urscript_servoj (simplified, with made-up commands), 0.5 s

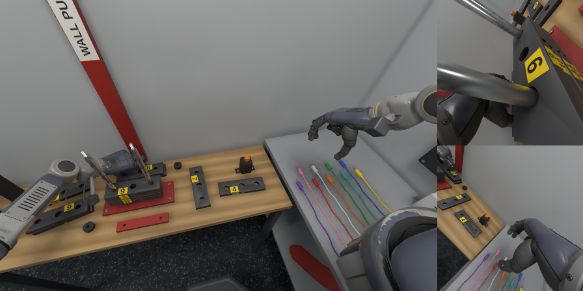R joints 95 73 -57 116 88 -90 0, 373 -366 1053, 0 0 -100, 97 26 0, 64, tips 15 8 124, 24 86 125, 6 86 126, -10 40 66, -21 39 59. L joints 55 60 -91 65 113 -42 -96, 604 222 802, 44 -9 -90, -25 94 -21, 66, tips 15 -7 125, 24 -88 126, 6 -88 125, -9 -40 66, -22 -39 60. Torso joints 557. Base. Head -12 48. Camera 110 -18 1417, 66 -14 -74, -22 -98 0
right: servoj([1.6605, 1.2757, -0.9887, 2.0221, 1.5345, -1.5659, -0.0002])
right: rq_move(86)
right: set_thumb([0.015, 0.008, 0.124])
right: set_index([0.024, 0.086, 0.125])
right: set_middle([0.006, 0.086, 0.126])
right: set_ring([-0.010, 0.040, 0.066])
right: set_little([-0.021, 0.039, 0.059])
left: servoj([0.9605, 1.0541, -1.5887, 1.1271, 1.9756, -0.7275, -1.6731])
left: rq_move(79)
left: set_thumb([0.015, -0.007, 0.125])
left: set_index([0.024, -0.088, 0.126])
left: set_middle([0.006, -0.088, 0.125])
left: set_ring([-0.009, -0.040, 0.066])
left: set_little([-0.022, -0.039, 0.060])
set_torso([0.557])
set_base([0.000, 0.000, 0.0000])
set_head([-0.2174, 0.8325])

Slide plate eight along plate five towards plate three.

right: servoj([1.6583, 1.2787, -0.9867, 2.0215, 1.5361, -1.5669, 0.0025])
right: rq_move(87)
right: set_thumb([0.015, 0.007, 0.124])
left: servoj([0.9944, 1.0574, -1.5594, 1.0634, 2.0255, -0.8037, -1.7680])
left: rq_move(68)
left: set_thumb([0.015, -0.003, 0.124])
left: set_little([-0.021, -0.039, 0.059])
set_torso([0.556])
